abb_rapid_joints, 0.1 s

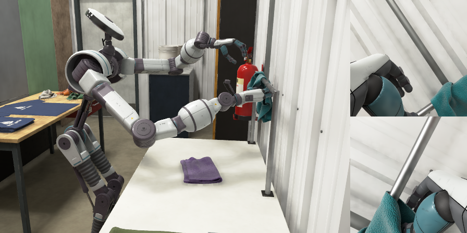R joints 72 26 -38 82 11 -16 129, 1000 -83 1209, 52 84 14, 85 -53 1, 22, tips 21 37 153, 30 79 155, 6 79 155. L joints 104 42 -59 106 32 -65 52, 869 121 1358, 63 -10 -77, -76 13 -64, 45, tips 21 -26 153, 30 -91 154, 6 -91 154. Torso joints 485. Base. Camera 756 -1805 1502, -13 96 -26, 99 14 0
T_ROB_R: MoveAbsJ [72.0,25.9,-37.7,81.8,10.6,-16.5,128.9], vmax, fine, tool0;
T_ROB_R: g_MoveTo 21.9;
T_ROB_R: Set_thumb [21.4,36.9,153.3];
T_ROB_R: Set_index [29.8,79.3,154.7];
T_ROB_R: Set_middle [5.9,79.0,154.5];
T_ROB_L: MoveAbsJ [104.3,42.4,-58.7,106.2,32.2,-65.3,52.1], vmax, fine, tool0;
T_ROB_L: g_MoveTo 44.7;
T_ROB_L: Set_thumb [21.2,-25.6,153.0];
T_ROB_L: Set_index [29.9,-90.8,154.3];
T_ROB_L: Set_middle [6.1,-90.7,154.1];
Set_torso [485.3];
Set_base [0.0,0.0,0.0];

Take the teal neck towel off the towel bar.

T_ROB_R: MoveAbsJ [71.8,25.3,-37.4,81.9,10.2,-16.8,128.7], vmax, fine, tool0;
T_ROB_R: g_MoveTo 19.2;
T_ROB_R: Set_thumb [21.4,38.9,153.3];
T_ROB_R: Set_index [29.8,77.3,154.7];
T_ROB_R: Set_middle [5.9,77.0,154.5];
T_ROB_L: g_MoveTo 45.0;
T_ROB_L: Set_thumb [21.3,-25.6,153.1];
Set_base [-0.1,0.0,0.0];
